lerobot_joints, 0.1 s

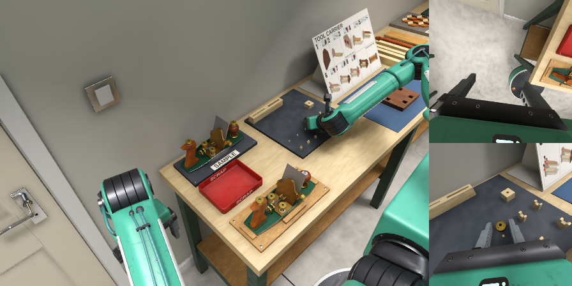R joints 104 51 -121 126 -147 92 117, 593 -324 29, 68 -47 -56, -56 -83 1, 38. L joints 161 73 -138 98 110 -109 20, 463 527 260, 0 0 -100, 0 -100 0, 110. Torso joints 507. Base. Camera 90 627 894, 56 -46 -69, -69 -72 -9
{"right_j1.pos": 104.4, "right_j2.pos": 51.2, "right_j3.pos": -121.0, "right_j4.pos": 125.8, "right_j5.pos": -146.5, "right_j6.pos": 91.7, "right_j7.pos": 116.7, "right_grip.pos": 35, "left_j1.pos": 161.3, "left_j2.pos": 72.9, "left_j3.pos": -138.5, "left_j4.pos": 97.9, "left_j5.pos": 110.1, "left_j6.pos": -108.5, "left_j7.pos": 20.1, "left_grip.pos": 100, "t1.pos": 507.0, "forward.pos": 0.0, "left.pos": 0.0, "turn_left.pos": 0.0}

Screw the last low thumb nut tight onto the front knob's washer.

{"right_j1.pos": 104.2, "right_j2.pos": 51.3, "right_j3.pos": -121.0, "right_j4.pos": 125.4, "right_j5.pos": -146.8, "right_j6.pos": 91.3, "right_j7.pos": 116.6, "right_grip.pos": 35, "left_j1.pos": 161.3, "left_j2.pos": 72.9, "left_j3.pos": -138.5, "left_j4.pos": 97.9, "left_j5.pos": 110.1, "left_j6.pos": -108.5, "left_j7.pos": 20.1, "left_grip.pos": 100, "t1.pos": 507.0, "forward.pos": -0.1, "left.pos": -0.1, "turn_left.pos": 0.0}
